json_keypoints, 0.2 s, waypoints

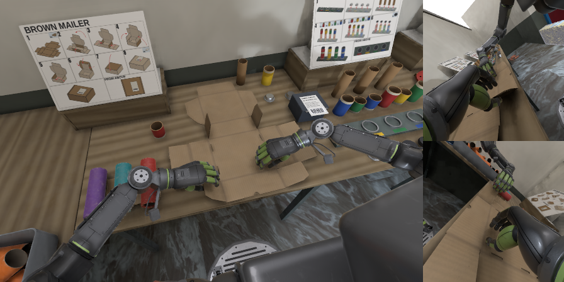R 395 -85 25, -1 37 -93, -1 93 37, 26, tips 15 27 124, 21 68 125, 4 68 125, -12 69 122, -27 71 109. L 346 138 69, 1 -53 -85, -1 85 -53, 28, tips 15 -25 125, 21 -68 125, 4 -68 125, -12 -68 122, -28 -70 109. Base. Camera 82 173 686, 58 -10 -81, -21 -98 -3
{"right": {"points": [396.4, -129.0, 137.0, 395.1, -106.3, 17.0, 394.5, -63.9, 33.7], "thumb": [15.2, 27.3, 124.4], "index": [21.0, 67.8, 125.5], "middle": [4.0, 67.8, 125.3], "ring": [-12.4, 68.5, 121.8], "little": [-27.4, 70.7, 109.1]}, "left": {"points": [345.8, 202.0, 170.7, 346.2, 158.9, 56.2, 346.7, 118.0, 81.7], "thumb": [15.1, -24.6, 124.8], "index": [20.9, -67.8, 125.5], "middle": [4.1, -67.8, 125.2], "ring": [-12.4, -68.3, 121.6], "little": [-27.6, -70.4, 109.1]}, "base": [0.0, 0.0, 0.000]}

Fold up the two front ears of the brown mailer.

{"right": {"points": [396.1, -131.5, 134.8, 395.1, -110.9, 13.7, 394.5, -61.7, 33.7], "thumb": [14.1, 19.8, 124.4], "index": [20.9, 68.7, 125.5], "middle": [4.1, 67.3, 125.4], "ring": [-12.5, 68.0, 121.8], "little": [-27.3, 70.8, 109.0]}, "left": {"points": [347.0, 127.9, 189.3, 347.3, 83.4, 75.4, 347.7, 43.7, 100.6], "thumb": [14.9, -26.1, 124.3], "index": [20.9, -68.7, 125.5], "middle": [4.1, -68.3, 124.9], "little": [-27.4, -70.0, 109.1]}, "base": [0.2, 0.2, 0.001]}
